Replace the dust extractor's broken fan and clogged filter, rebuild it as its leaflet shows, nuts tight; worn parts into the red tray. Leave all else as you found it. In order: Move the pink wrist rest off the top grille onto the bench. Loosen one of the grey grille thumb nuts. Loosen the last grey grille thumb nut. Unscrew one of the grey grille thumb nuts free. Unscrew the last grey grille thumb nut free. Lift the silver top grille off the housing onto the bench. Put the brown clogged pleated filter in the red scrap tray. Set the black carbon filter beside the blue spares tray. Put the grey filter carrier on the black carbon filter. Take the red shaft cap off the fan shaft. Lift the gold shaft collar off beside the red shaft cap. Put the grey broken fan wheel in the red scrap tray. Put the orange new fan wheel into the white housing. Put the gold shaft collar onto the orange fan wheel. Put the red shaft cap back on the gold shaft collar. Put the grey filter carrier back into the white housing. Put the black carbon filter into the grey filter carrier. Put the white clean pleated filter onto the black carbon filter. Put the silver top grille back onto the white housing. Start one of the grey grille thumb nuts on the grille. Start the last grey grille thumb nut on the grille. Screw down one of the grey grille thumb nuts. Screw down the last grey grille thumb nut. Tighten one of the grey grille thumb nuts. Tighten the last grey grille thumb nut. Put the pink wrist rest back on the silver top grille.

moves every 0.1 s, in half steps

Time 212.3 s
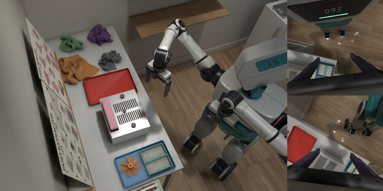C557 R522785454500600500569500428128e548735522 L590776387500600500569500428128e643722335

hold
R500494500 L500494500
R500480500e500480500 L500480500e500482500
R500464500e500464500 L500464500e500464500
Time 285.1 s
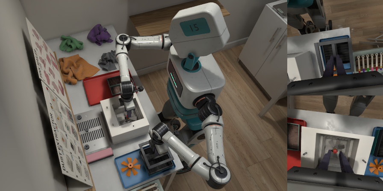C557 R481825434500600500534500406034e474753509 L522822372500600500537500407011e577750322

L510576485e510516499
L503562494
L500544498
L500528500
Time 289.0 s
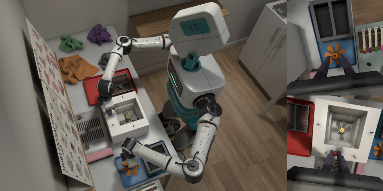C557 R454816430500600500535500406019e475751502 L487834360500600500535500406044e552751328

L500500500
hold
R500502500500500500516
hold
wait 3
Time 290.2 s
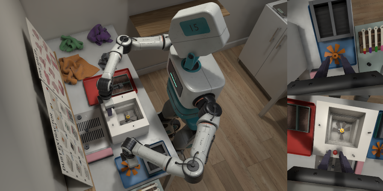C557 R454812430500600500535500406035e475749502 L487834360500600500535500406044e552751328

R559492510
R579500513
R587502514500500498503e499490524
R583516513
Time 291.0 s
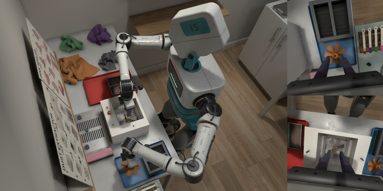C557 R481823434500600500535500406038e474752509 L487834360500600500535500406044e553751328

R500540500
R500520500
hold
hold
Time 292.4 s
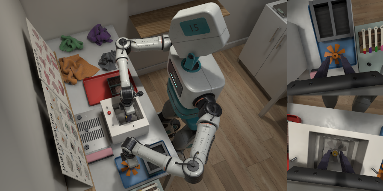C557 R481836434500600500535500406038e474759508 L487834360500600500535500406044e553751328

hold
hold
hold
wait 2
R500486500
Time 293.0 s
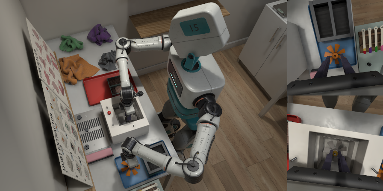C557 R481836434500600500535500406021e474759508 L487834360500600500535500406044e553751328

R500472500
R500466500
R500464500
R500448500
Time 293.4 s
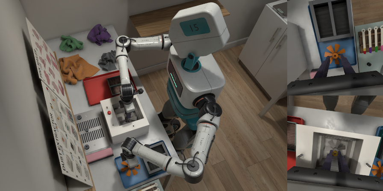C557 R481829434500600500535500406021e474756508 L487834360500600500535500406044e553751328

R498432498
R485428490
R467432479
R444458464
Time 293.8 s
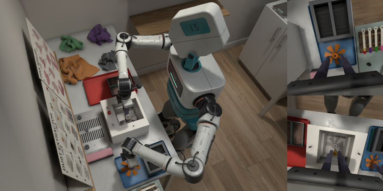C557 R477814431500600500535500406021e474748506 L487834360500600500535500406044e553751328

R428486452
R424500451
R431506456
R454516469
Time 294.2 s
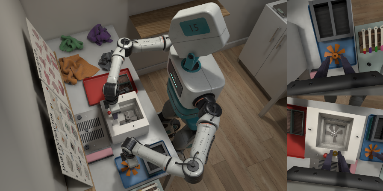C557 R462812421501600501535500406021e477749494 L487834360500600500535500406044e552751328

R474524484
R489524494
R498518498
R500510500
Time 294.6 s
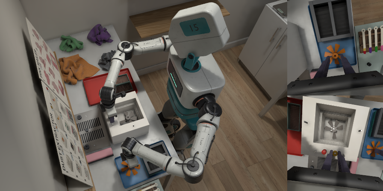C557 R458817419500600500535500406021e477751492 L487834360500600500535500406044e552751328

hold
hold
hold
R500500500500502500516
hold
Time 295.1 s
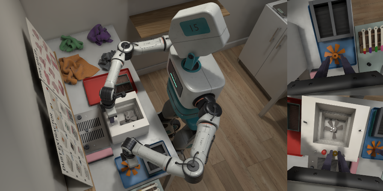C557 R458817419500600500534500406021e477751492 L487834360500600500535500406044e553751328

hold
hold
hold
hold
R500492500
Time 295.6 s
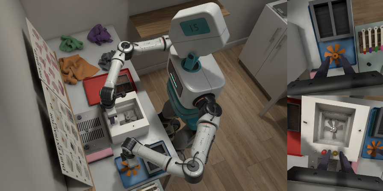C557 R458817419500600500534500406037e477751492 L487834360500600500535500406044e553751328

R500476500
R515474508
R541486526500498500503
R559496540500500500505
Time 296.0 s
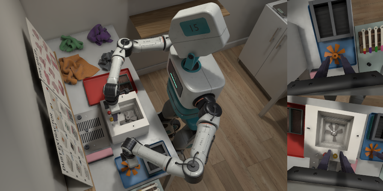C557 R464813423499600500535500406037e476749496 L487835360500600500535500406044e553751328

R572498548
R574508549500500498507
R568528546e494502546
R550552533e494518525
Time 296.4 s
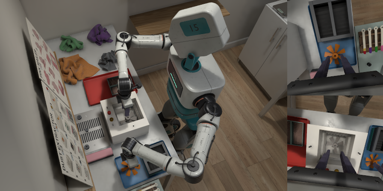C557 R479817433499600500535500406044e474748508 L487834360500600500535500406044e553751328

R524570515e497532510
R508572503e498536500 Le498498502
R500554500
R500530500
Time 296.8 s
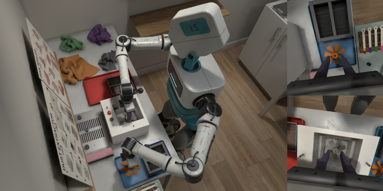C557 R481830434500600500534500406044e473755509 L487834360500600500535500406044e552750328

hold
hold
hold
hold
R498518500 L500518500
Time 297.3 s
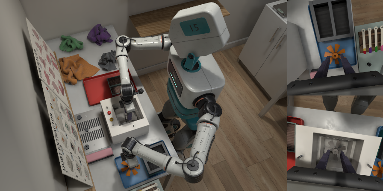C557 R481831434500600500535500406044e473756509 L487835360500600500535500406044e552750328

R498538498 L498538500
R500542498 L498542500
R500532498 L500532500
R500518500 L502518500
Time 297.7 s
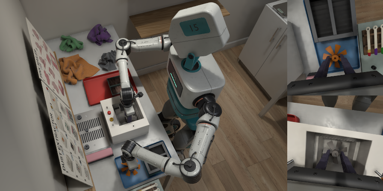C557 R481839434500600500535500406044e474760508 L486843360500600500535500406044e551753328

L500506500
hold
R500500500500500500460 L500500500500500500460
R500500500500500500460 L500500500500500500460
R500500500500500500460 L500500500500500500460
hold
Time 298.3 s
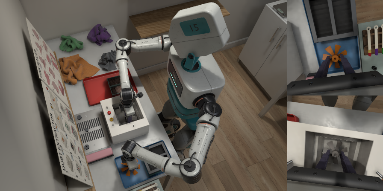C557 R481840434500600500535500406040e474761508 L486843360500600500535500406044e551754328

R500500500500500500460
hold
hold
L500500500500500500473
